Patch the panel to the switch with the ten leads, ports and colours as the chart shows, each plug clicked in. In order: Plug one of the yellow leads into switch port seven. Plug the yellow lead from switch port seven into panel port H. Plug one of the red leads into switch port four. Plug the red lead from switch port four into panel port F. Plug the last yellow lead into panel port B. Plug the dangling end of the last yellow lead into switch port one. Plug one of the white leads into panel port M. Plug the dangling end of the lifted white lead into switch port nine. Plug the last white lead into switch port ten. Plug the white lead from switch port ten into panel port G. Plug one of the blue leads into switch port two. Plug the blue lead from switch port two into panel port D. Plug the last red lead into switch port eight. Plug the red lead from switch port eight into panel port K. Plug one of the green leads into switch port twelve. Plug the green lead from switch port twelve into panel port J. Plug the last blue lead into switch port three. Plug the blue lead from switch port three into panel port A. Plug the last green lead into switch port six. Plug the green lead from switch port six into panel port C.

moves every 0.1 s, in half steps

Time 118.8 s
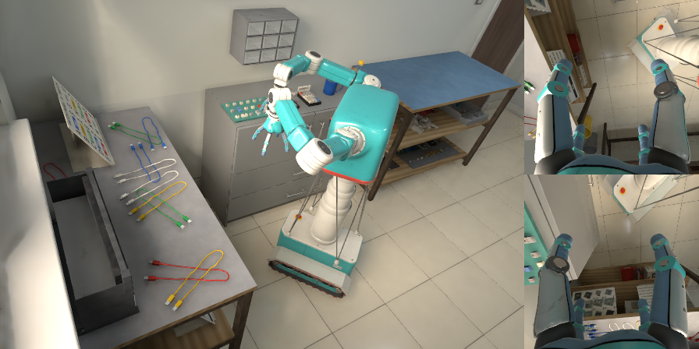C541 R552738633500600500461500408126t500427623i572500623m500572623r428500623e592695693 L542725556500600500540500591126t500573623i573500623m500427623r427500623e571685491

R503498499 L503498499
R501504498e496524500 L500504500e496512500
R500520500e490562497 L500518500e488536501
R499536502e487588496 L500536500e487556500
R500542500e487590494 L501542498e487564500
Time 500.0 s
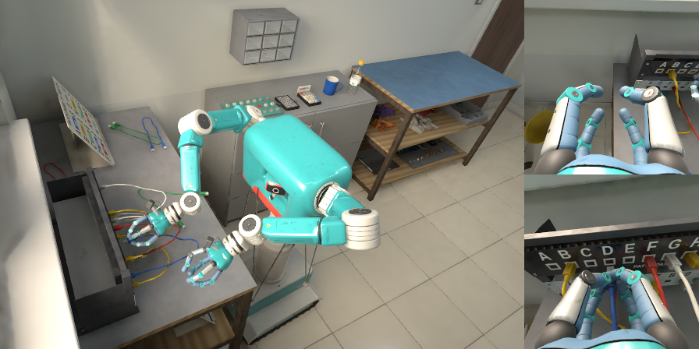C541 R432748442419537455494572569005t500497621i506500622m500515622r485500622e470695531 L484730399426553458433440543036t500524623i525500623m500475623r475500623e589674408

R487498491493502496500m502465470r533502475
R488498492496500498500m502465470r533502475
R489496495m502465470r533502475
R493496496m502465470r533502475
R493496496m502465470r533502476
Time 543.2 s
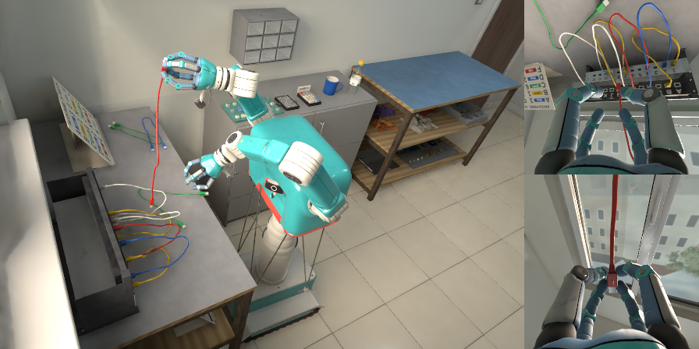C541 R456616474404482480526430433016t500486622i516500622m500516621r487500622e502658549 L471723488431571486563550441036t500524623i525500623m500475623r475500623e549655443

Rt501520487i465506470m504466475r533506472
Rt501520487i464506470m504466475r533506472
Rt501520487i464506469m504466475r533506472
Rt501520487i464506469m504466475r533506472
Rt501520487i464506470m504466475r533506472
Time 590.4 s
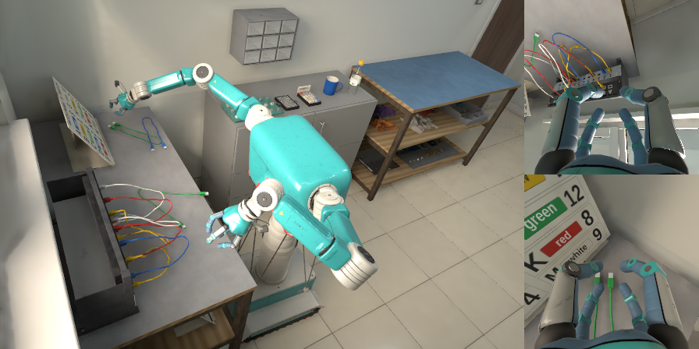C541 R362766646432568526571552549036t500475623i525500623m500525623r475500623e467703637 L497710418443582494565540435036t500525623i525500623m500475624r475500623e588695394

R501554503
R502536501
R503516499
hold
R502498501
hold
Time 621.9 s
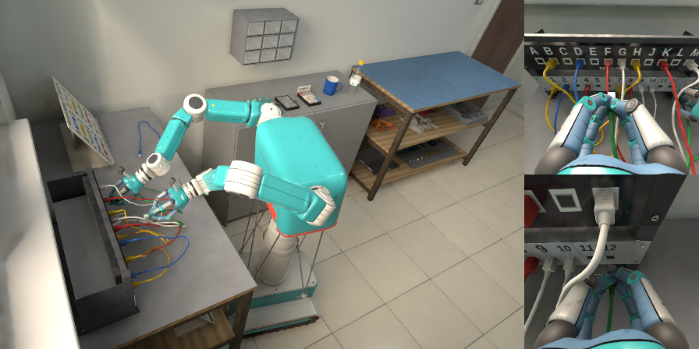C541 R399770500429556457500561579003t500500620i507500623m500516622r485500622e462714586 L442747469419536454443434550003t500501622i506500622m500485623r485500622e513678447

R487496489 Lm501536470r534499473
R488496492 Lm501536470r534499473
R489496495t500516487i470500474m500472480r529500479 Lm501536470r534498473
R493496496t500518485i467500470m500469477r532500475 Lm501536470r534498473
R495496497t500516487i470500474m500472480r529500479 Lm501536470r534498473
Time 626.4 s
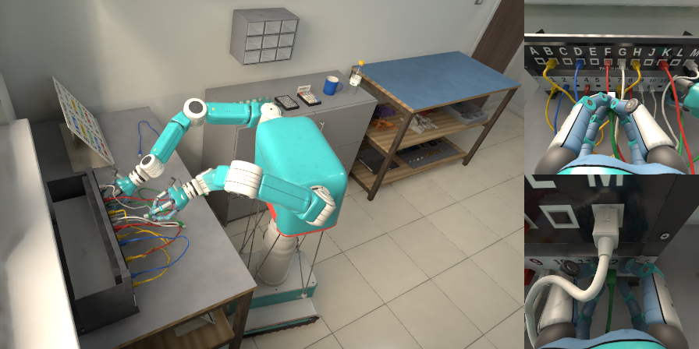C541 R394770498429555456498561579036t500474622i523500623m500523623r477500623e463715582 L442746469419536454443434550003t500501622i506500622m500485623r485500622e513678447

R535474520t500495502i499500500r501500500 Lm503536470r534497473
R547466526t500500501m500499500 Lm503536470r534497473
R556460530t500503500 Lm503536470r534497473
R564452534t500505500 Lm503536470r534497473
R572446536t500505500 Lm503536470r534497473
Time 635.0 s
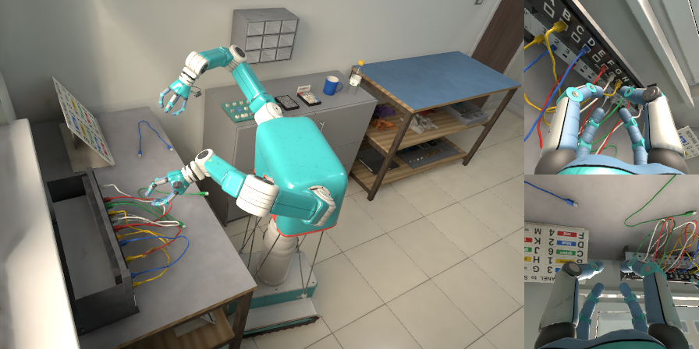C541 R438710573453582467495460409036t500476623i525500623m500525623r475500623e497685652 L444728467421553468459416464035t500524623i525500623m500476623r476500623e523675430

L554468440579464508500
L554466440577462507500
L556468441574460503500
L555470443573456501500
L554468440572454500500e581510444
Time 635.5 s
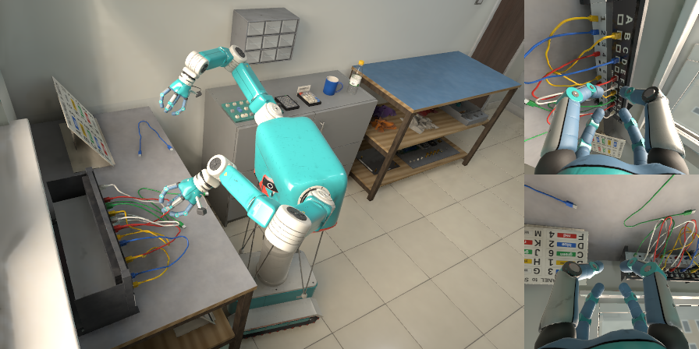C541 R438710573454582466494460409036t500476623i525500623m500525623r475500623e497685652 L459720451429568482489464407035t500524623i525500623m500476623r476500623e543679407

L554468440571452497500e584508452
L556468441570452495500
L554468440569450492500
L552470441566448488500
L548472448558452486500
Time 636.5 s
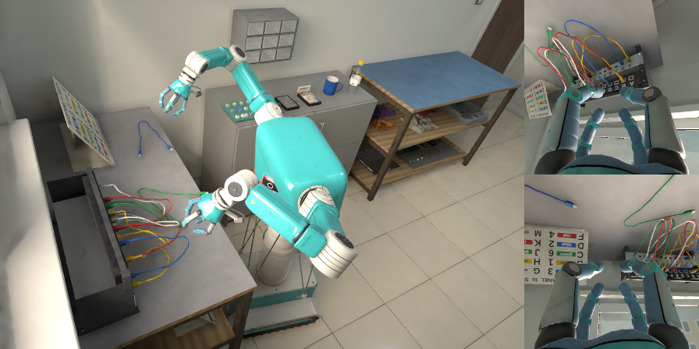C541 R438710573454582466495460409036t500476623i525500623m500525623r475500623e497685652 L480710429443582504554541426035t500524623i525500623m500476623r476500623e572685394

hold
hold
B500500504
B500500517
R500496500 L503496499 B500500536
B500501552
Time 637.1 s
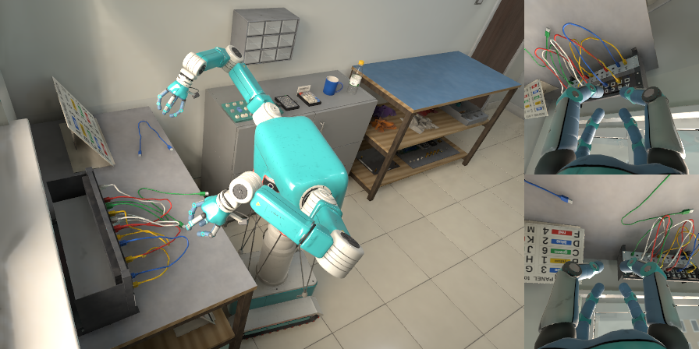C541 R436710567455582464499460409036t500476623i525500623m500525623r475500623e491685649 L485710426443582501557541429035t500524623i525500623m500476623r476500623e579685395

R502498496 B500502560
L501500498 B500504561
B500506555
B500508543
B500510528
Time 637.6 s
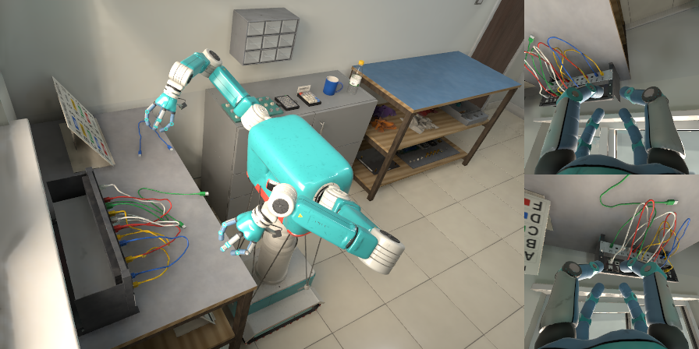C541 R432710540464582456517460410036t500476623i525500623m500525623r475500623e468685632 L508710411444582490570541441035t500524623i525500623m500476623r476500623e606685401

R499498502 L497498501
R500498504 L496496503
hold
hold
hold
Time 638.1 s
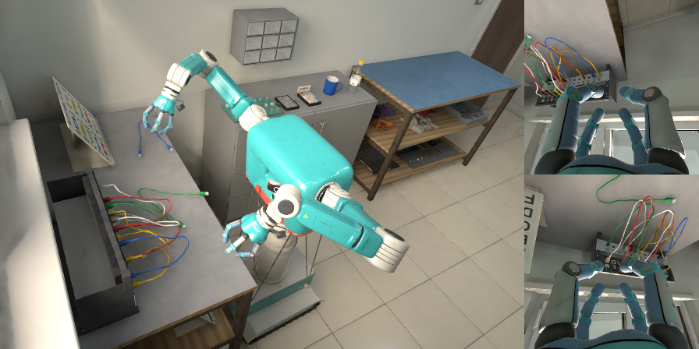C541 R431710538464582455519460411036t500476623i525500623m500525623r475500623e467685630 L510710411444582489571541443035t500524623i525500623m500476623r476500623e608685402

L502498501
R502496501
hold
hold
R497504510495508493500 L500498509 B500500500
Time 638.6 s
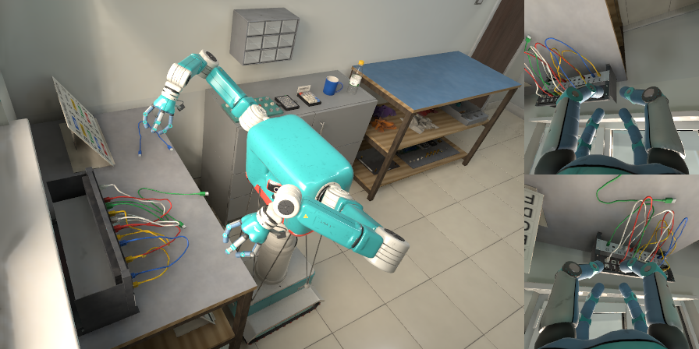C541 R431710538464582455519460411036t500476623i525500623m500525623r475500623e467685630 L510710411444582489571541443035t500524623i525500623m500476623r476500623e608685402

R489514521487518485500 L499498515499502502500
R479530541478532471500 L498498513
R470542556472546457500 L500498504
R465548565468554448500
R463552569468556444500
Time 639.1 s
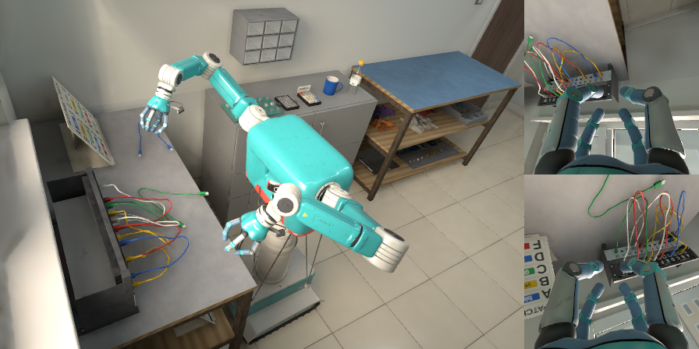C541 R425719549474582448474443422036t500476623i525500623m500525623r475500623e472691640 L509710413443582489570541442035t500524623i525500623m500476623r476500623e608685402

R464552572471556441500
R463552571475558438500
R463552571478558437500
R463554571478556436500
R463552569481554435500
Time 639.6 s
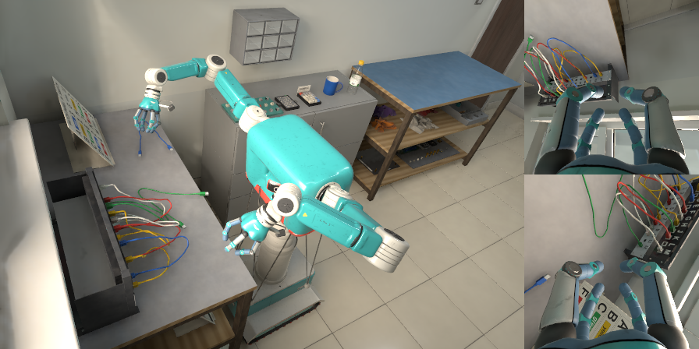C541 R415734568491578439413464467036t500476623i525500623m500525623r475500623e476696647 L509710413443582489570541442035t500524623i525500623m500476623r476500623e608685402

R463552571484554434500
R463552569488552434500
R463554569492552431500
R463554566495550433500
R465556561498544436500e458516463
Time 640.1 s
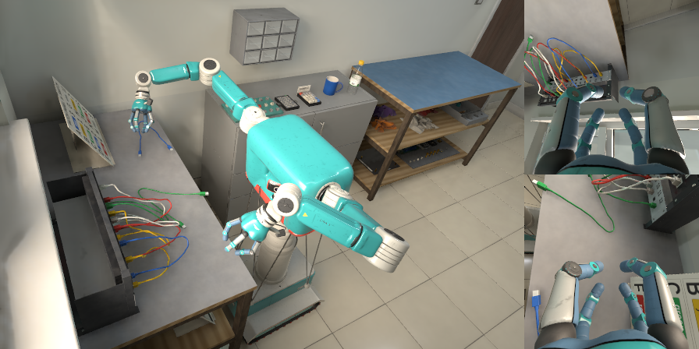C541 R405749587507572431404525516036t500476623i525500623m500525623r475500623e471700643 L509710413443582489570541442035t500524623i525500623m500476623r476500623e608685402

R473560549499534448500e457528465
R481560533500524464500e469542478
R492572521501514480500e476550490
R497570510499506493500e487542496
R501554503e491536500
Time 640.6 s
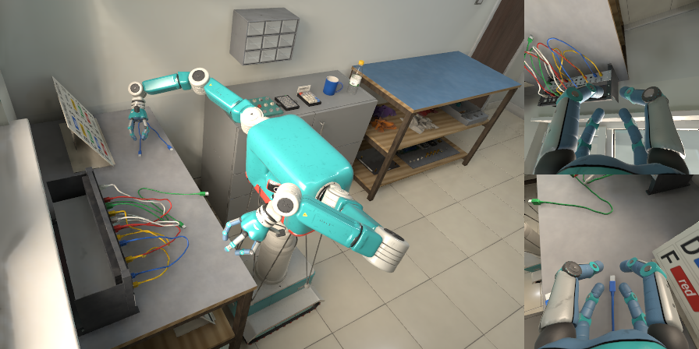C541 R400767595515568428421552533036t500476623i525500623m500525623r475500623e462710637 L509710413443582489570541442035t500524623i525500623m500476623r476500623e608685402

R500536500
R500518500
hold
hold
hold
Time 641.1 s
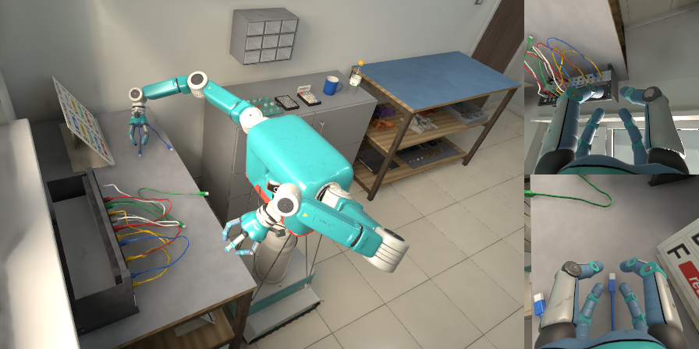C541 R400773595514568428421552533036t500476623i525500623m500525623r475500623e462714637 L509710413443582489570541442035t500524623i525500623m500476623r476500623e608685402

hold
hold
hold
R501512503
R500528504
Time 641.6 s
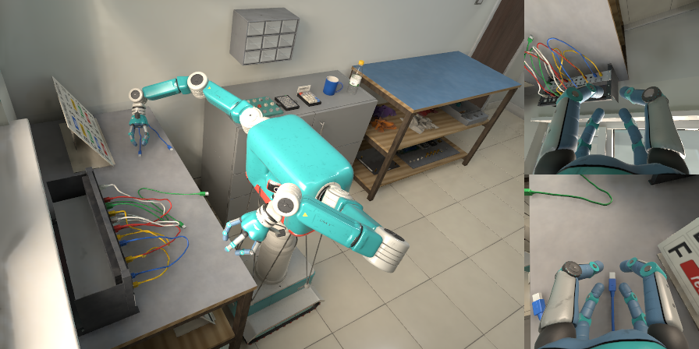C541 R400775595514568428421552533036t500476623i525500623m500525623r475500623e462714637 L509710413443582489570541442035t500524623i525500623m500476623r476500623e608685402

R499538502
R497538501502500501500
R499534502
R501524503
R502514501
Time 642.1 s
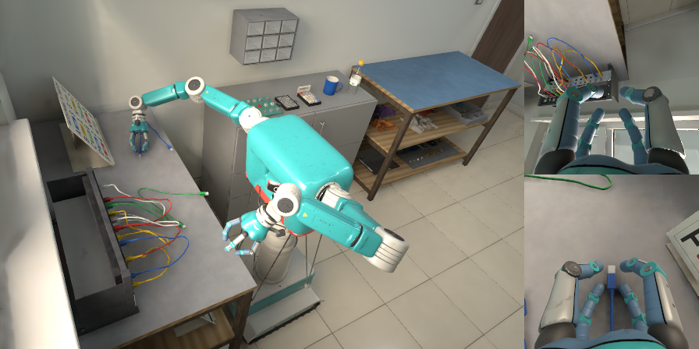C541 R400784595514568428421552534036t500476623i525500623m500525623r475500623e460720635 L509710413443582489570541442035t500524623i525500623m500476623r476500623e608685402

R502506501e503514504
R500500500
Rt500505500i496500500m500495500r504500500
R502500501i495500500r505500500
Rt500505500i495500500m500495500r505500500
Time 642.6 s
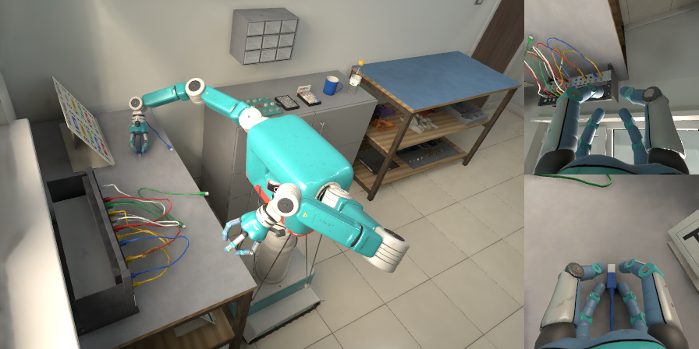C541 R400785595514569429421551534028t500480623i521500623m500521623r478500623e460721636 L509710413443582489570541442035t500524623i525500623m500476623r476500623e608685402

R501502503t500505500i495500500m500494500r505500500
R501502503t500505500i495500500m500494500r505500500e499512502
R501504503t500505500i495500500m500494500r505500500e501514503
Rt500505500i494500500m500499500r500500499e501512503
R499504502t500505500i494500500m500500499r499500500
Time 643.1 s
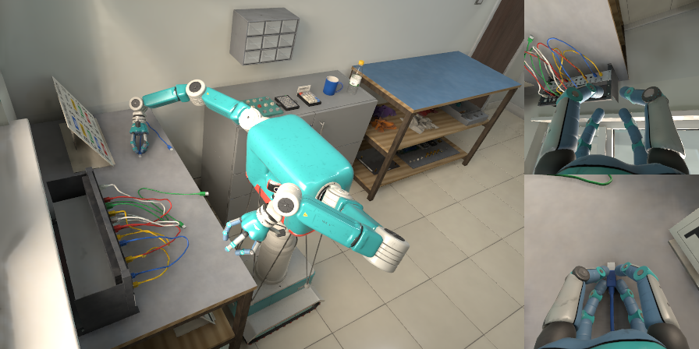C541 R400786596514568428421552534016t500487623i515500624m500516624r482500623e460724636 L509710413443582489570541442035t500524623i525500623m500476623r476500623e608685402

Rt500505500i494500500
R501504503t500505500i494500500
Rt500505500i494500500
Rt500505499i494500499
Ri495500499
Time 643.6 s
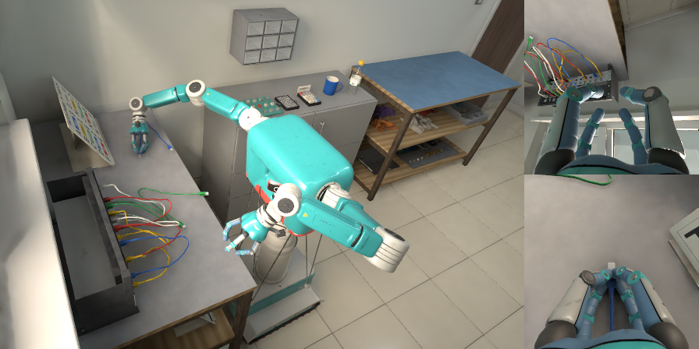C541 R400786596514568428421552534010t500493624i508500624m500517623r483500623e460724636 L509710413443582489570541442035t500524623i525500623m500476623r476500623e608685402

Rt500510493i484500489m500485492r514500493
Rt500520485i471500476m500472481r528500482
R501502503t500526478i463500463m500464471r536500472
R501498503i464500466m500466473e500510504
R501490503t500522482i465500466m500466472
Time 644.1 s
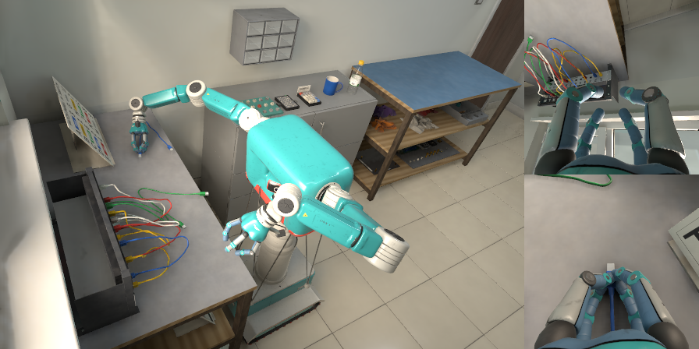C541 R400785596514568428421552533003t500498620i506500623m500514622r484500622e461725636 L509710412443582489570541442035t500524623i525500623m500476623r476500623e608685402

R501478503t500520483
R502458501t500518486i468500471m500468476r532500476e506486510
R503446499t500513490i474500479m500475483r526500483e509490513
R501452503e508492511
R500464500
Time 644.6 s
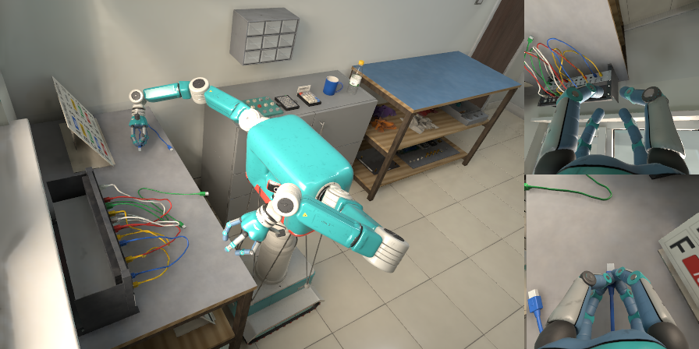C541 R400775596514569429421551534003t500498620i506500623m500514622r484500622e463722639 L509710413443582489570541442035t500524623i525500623m500476623r476500623e608685402

R501478498
hold
hold
hold
hold
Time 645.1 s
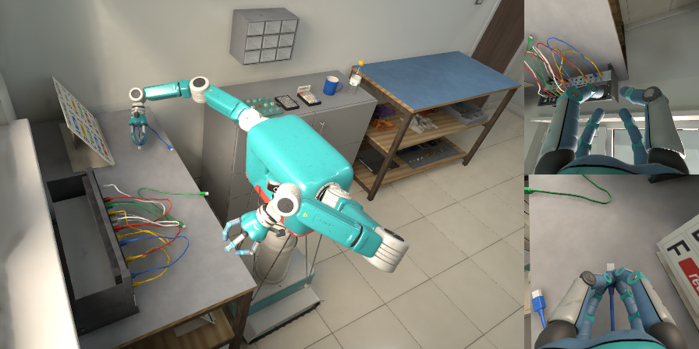C541 R400774596514568428421552534003t500498620i506500623m500514622r484500622e463721640 L509710413443582489570541442035t500524623i525500623m500476623r476500623e608685402

R506488501506498505500
R511478501514496512500
R521460499528494521500
R528446498539490529500
R532436498545486531500
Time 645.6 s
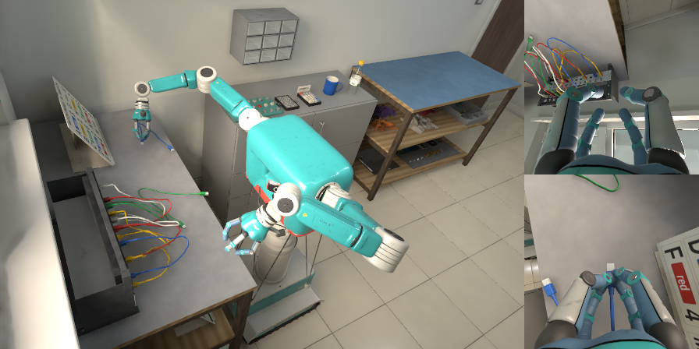C541 R404765596505585447412528538003t500498620i506500623m500514622r484500622e469710645 L509710413443582489570541442035t500524623i525500623m500476623r476500623e608685402

R533432496549484531500
R531434495550478529500
R530440497548472524500
R528448498543464521500
R525452499538456519500
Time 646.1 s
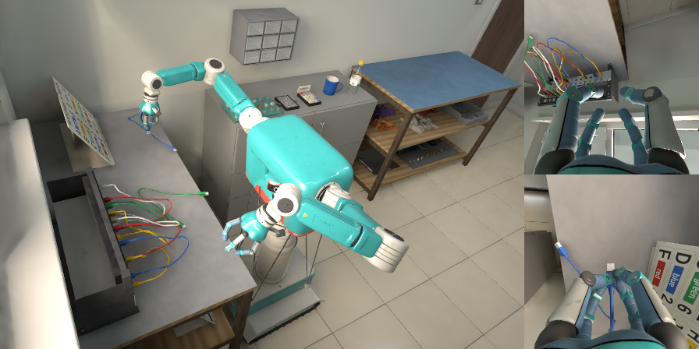C541 R412750596489599487402491516003t500498620i506500623m500514622r484500622e475701647 L509710413443582489570541442035t500524623i525500623m500476623r476500623e608685402

R523458498532446516500
R521464499529436514500
R516472499524428510500
R514478498520420505500
R513482500517416502500
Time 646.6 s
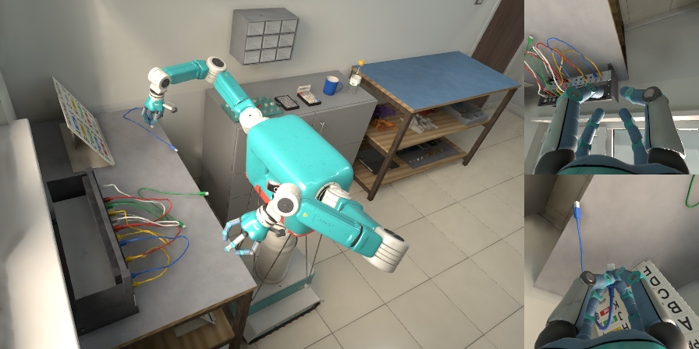C541 R416742596482598500415484450003t500498620i506500623m500514622r484500622e476699647 L509710413443582489570541442035t500524623i525500623m500476623r476500623e608685402

R513482502516412499500
R513482502516410499500t500515489i472500477m500473481r528500481
R511484501516410499500t500517487i469500473m500470478r531500478
R512484499517410502500t500519485i467500469m500467474r534500475
R512484499517410502500t500520483i465500466m500466472r535500472
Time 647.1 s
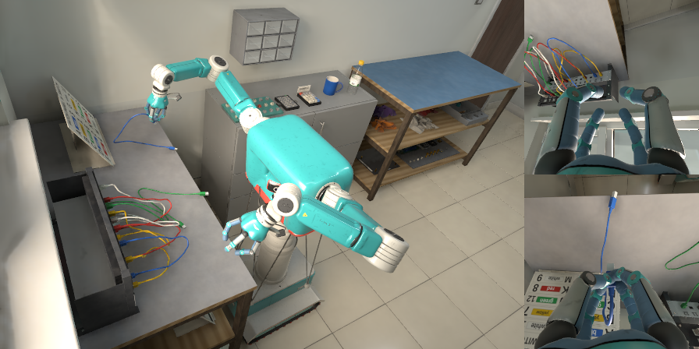C541 R419738596481598499482496402002t500499620i506500622m500514622r484500622e478697648 L509710413443582489570541442035t500524623i525500623m500476623r476500623e608685402

R513482500518408500500
R513482502518410500500i466500467
R511482501517410502500
R511484501515410501500
R511484501515410501500
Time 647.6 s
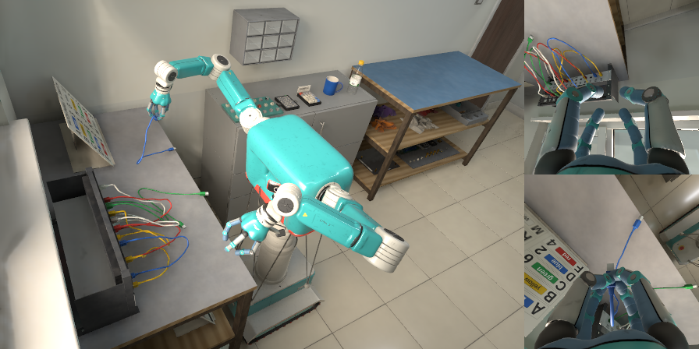C541 R422734596481598499561511422002t500499620i506500622m500514622r484500622e480696649 L509710413443582489570541442035t500524623i525500623m500476623r476500623e608685402

R512482499517410502500
R513482500519410503500
R513482502519410503500
R511482501518410500500
R512482499518412500500
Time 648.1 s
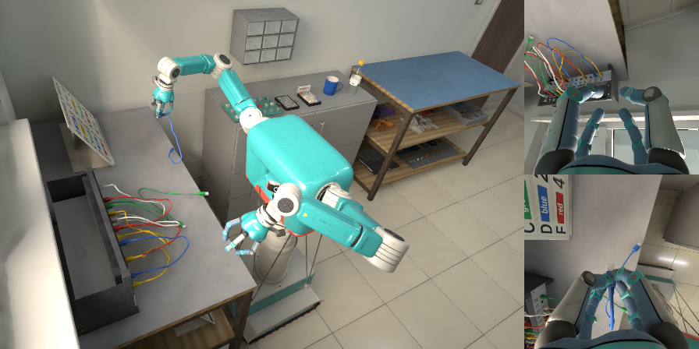C541 R425730596480598499598520496002t500499620i506500622m500514622r484500622e482695650 L509710413443582489570541442035t500524623i525500623m500476623r476500623e608685402

R512478495516416504500
R513472493516422508500
R512462486515430510500
R511452479513438513500
R511442470510448516500t500515489i471500476m500472480r529500480
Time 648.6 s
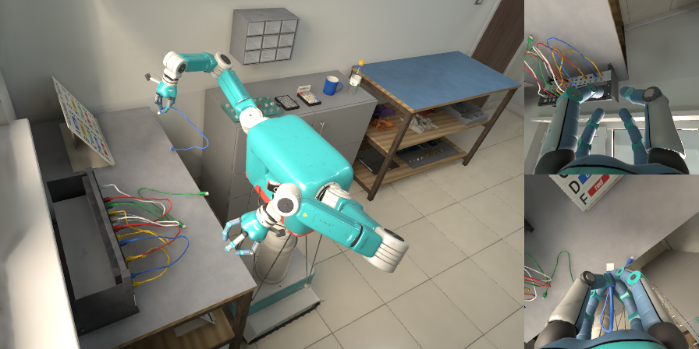C541 R428721592472596497576524560002t500499620i506500622m500514622r484500622e482694649 L509710413443582489570541442035t500524623i525500623m500476623r476500623e608685402

R513432464508456520500t500513491i474500479m500475483r526500483
R512422457505466525500e474498480
R512414450500474527500e467494472
R512400441497482532500e452496458
R512396436494490535500t500513490e445492444
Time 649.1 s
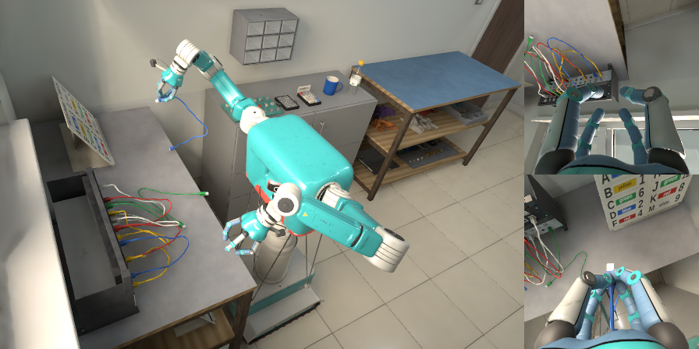C541 R430697578450586489550539577002t500499620i506500623m500514622r484500622e472694642 L509710413443582489570541442035t500524623i525500623m500476623r476500623e608685402

R512396430491494536500t500514489i472500477m500473481r528500481e457472438
R512398426491496536500t500513490i473500478m500474482r526500482e472454439
R515400420491496536500i473500479m500475483r526500483e486442442
R514406418491496536500e499436444
R514410413491496536500e505436445
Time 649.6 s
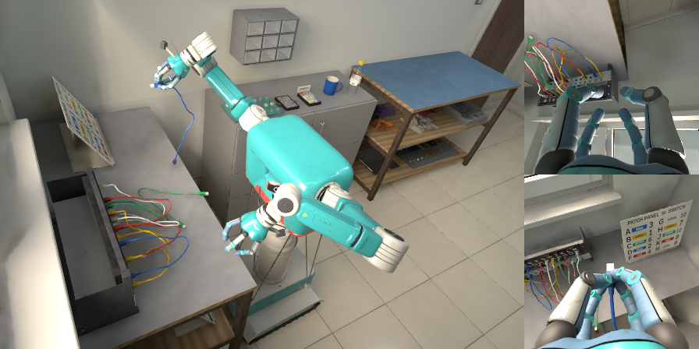C541 R433671556425564481530558575002t500499620i506500623m500514622r484500622e466682626 L509710413443582489570541442035t500524623i525500623m500476623r476500623e608685402

R515414407491496536500e507438441
R515420402492496538500e505444431
R515426398492496538500t500515488i470500475m500471479r529500479e501456422
R517430394491496536500t500518486i468500471m500469476r532500476e500462415
R517432390491498536500t500520483i465500466m500466472r535500472e505464409
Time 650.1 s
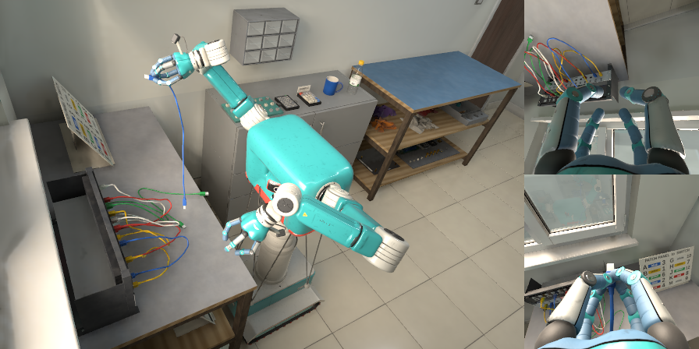C541 R436650528409534475506570571002t500499620i506500623m500514622r484500622e467667605 L509710413443582489570541442035t500524623i525500623m500476623r476500623e608685402

R517436390491498536500
R517438390493498537500
R516436387493496537500
R516436387492496538500
R518436388492498538500
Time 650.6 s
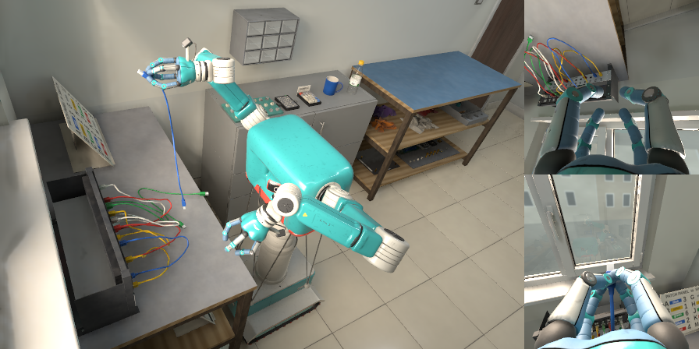C541 R440632497404499471480572566002t500499619i506500622m500514622r484500622e472660579 L509710413443582489570541442035t500524623i525500623m500476623r476500623e608685402

R516438392493498537500
R514444400493498532500
R512452417493500528500
R509464442496500521500
R506478465498498513500
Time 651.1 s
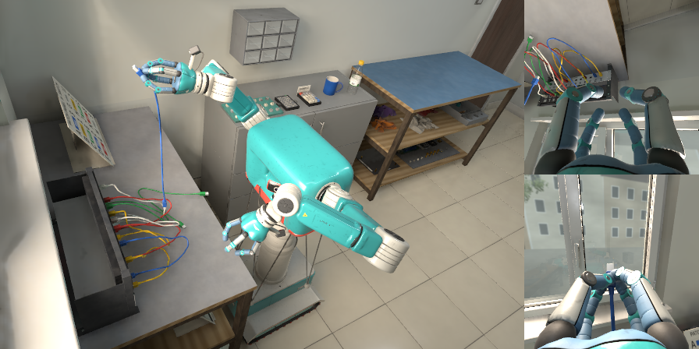C541 R443620474407475472462568563002t500499619i506500622m500514622r484500622e481660557 L509710412443582489570541442035t500524623i525500623m500476623r476500623e608685402

R504488487t500517486i468500471m500468476r532500476
R504494497498500504500t500513491i474500479m500475483r526500483
R502496501
Ri473500479
hold
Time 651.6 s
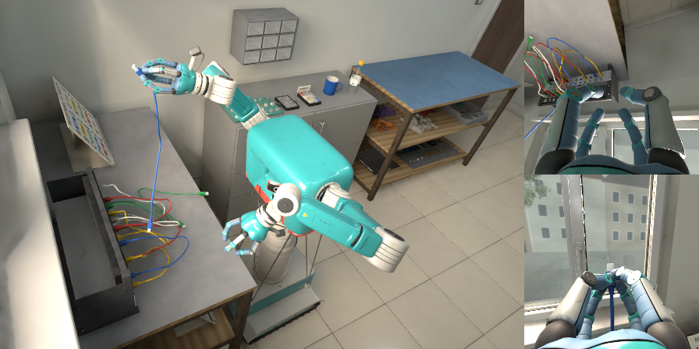C541 R443619473408472472461568562002t500499620i507500623m500514622r484500622e482660555 L509710413443582489570541442035t500524623i525500623m500476623r476500623e608685402

hold
hold
B500500502
B500500512
B500500530
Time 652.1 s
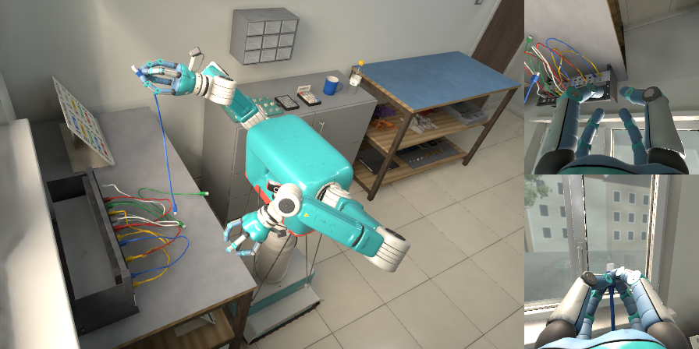C541 R444619471409472470459568561002t500499620i507500623m500514622r484500622e482660554 L511710412444582488572541443035t500524623i525500623m500476623r476500623e609685402

R506496501 L504496500 B500501547
R507496499 L507496499500500500500 B500502554
B500504550
B501506539
L497498501 B500507521
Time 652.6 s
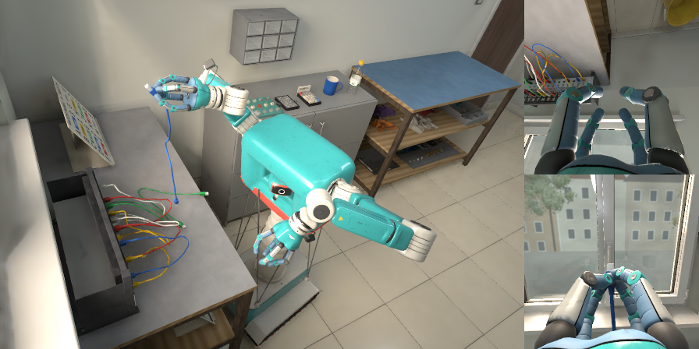C541 R456619451415472455450568553002t500499620i507500623m500514622r484500622e479660540 L533710404446582479580541456035t500524623i525500623m500476623r476500623e630685412

hold
R499496506 L498496504
hold
hold
hold
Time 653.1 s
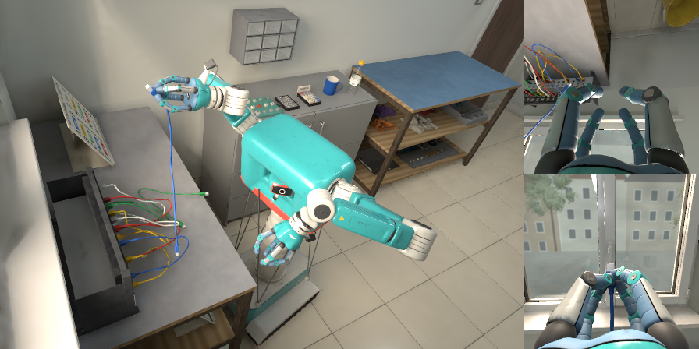C541 R456619452415472455450568553002t500499620i507500623m500514622r484500622e479660540 L532710405447582479580541456035t500524623i525500623m500476623r476500623e631685412

hold
B500500500
hold
hold
hold
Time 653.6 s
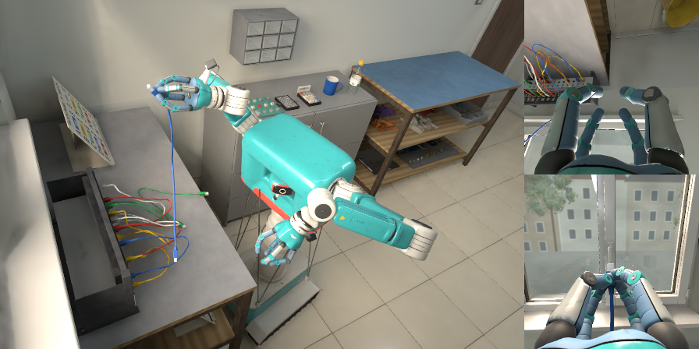C541 R457619452415472455450568553002t500499620i507500623m500514622r484500622e480660540 L533710405447582479580541456035t500524623i525500623m500476623r476500623e631685413

hold
hold
hold
hold
hold
